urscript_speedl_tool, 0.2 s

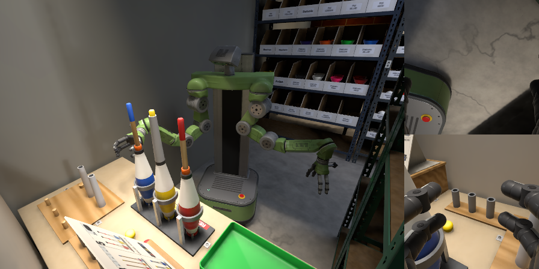R -380 477 794, -17 7 -98, -99 0 17, 58, tips 18 -37 146, 18 37 146, -18 37 146, -18 -36 146. L 636 827 932, 0 100 0, 1 0 -100, 126, tips 18 74 147, 18 -74 147, -18 -74 147, -18 74 147. Base. Camera 1341, -2 45 89, 100 5 0

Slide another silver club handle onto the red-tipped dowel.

speedl(in_tool([-0.151, 0.183, 0.005, -0.06, -0.01, 0.00]), a=5) # right
rq_move(138) # right
set_thumb([0.000, 0.000, 0.000]) # right
set_index([0.000, 0.000, 0.000]) # right
set_middle([0.000, 0.000, 0.000]) # right
set_ring([0.000, 0.000, 0.000]) # right
speedl(in_tool([0.000, 0.000, 0.000, 0.00, 0.00, 0.00]), a=5) # left
rq_move(0) # left
set_thumb([0.000, 0.000, 0.000]) # left
set_index([0.000, 0.000, 0.000]) # left
set_middle([0.000, 0.000, 0.000]) # left
set_ring([0.000, 0.000, 0.000]) # left
set_base([0.000, 0.000, 0.00])
